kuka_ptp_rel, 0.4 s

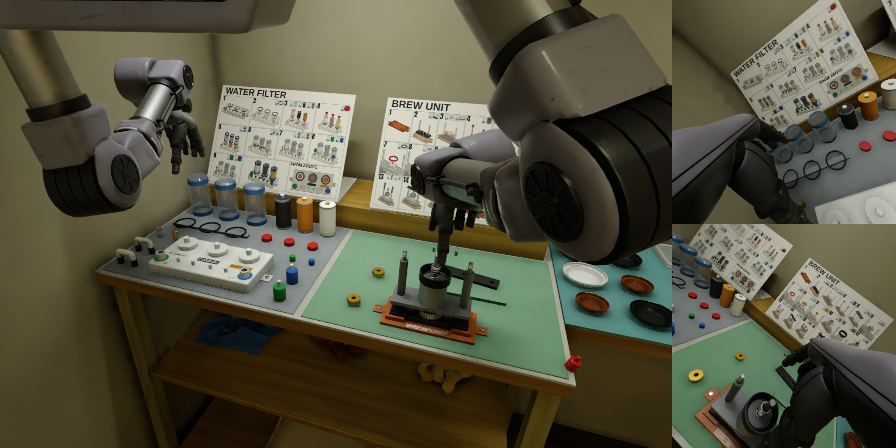R joints -50 27 127 4 -38 27, 234 -337 183, 2 7 -100, 100 -2 2, 70, tips 15 -11 123, 26 105 125, 5 44 77, -11 40 66, -27 37 59. L joints -5 -12 117 -9 -74 -5, 436 224 236, 0 0 -100, -100 0 0, 96, tips 15 12 123, 26 -105 124, 5 -106 125, -16 -106 122, -40 -102 103. Torso joints 720. Base. Camera -452 -234 569, 88 11 -47, 13 -99 1

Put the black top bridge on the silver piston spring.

R: PTP_REL {A1 1.51, A2 0.86, A3 -0.42, A4 -0.17, A5 -1.52, A6 1.55}
R: GRIP(60.3)
R: SET_thumb({thumb_x -0.1, thumb_y 10.5, thumb_z 1.2})
R: SET_index({index_x -1.2, index_y -6.1, index_z 1.1})
R: SET_middle({middle_x 0.0, middle_y -0.2, middle_z -1.1})
L: PTP_REL {A1 0.11, A2 -0.04, A3 -0.08, A4 -0.03, A5 0.01, A6 0.00}
